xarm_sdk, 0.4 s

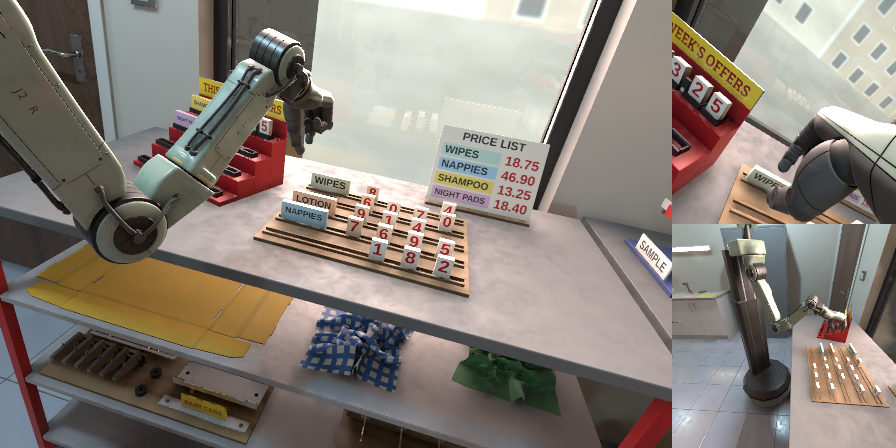R 638 202 1007, 24 17 -96, 80 52 30, 12, tips 20 34 149, 21 77 150, 8 53 89, -13 48 80. Base. Camera 173 -541 1269, 55 70 -46, 82 -56 14
arm.set_servo_cartesian([638.0, 201.9, 1007.1, 162.8, -0.6, 123.2])
arm.set_gripper_position(86)
arm.move_thumb(19.5, 34.2, 149.0)
arm.move_index(20.6, 77.3, 150.3)
arm.move_middle(8.4, 52.6, 88.9)
arm.move_ring(-13.2, 48.5, 79.5)
base.move(0.0, 0.0, 0.0)

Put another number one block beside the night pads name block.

arm.set_servo_cartesian([689.6, 116.5, 976.8, 161.3, -0.5, 126.7])
arm.move_thumb(19.7, 34.1, 149.0)
arm.move_index(20.6, 77.6, 150.3)
arm.move_middle(8.3, 52.5, 89.0)
arm.move_ring(-13.2, 48.4, 79.4)
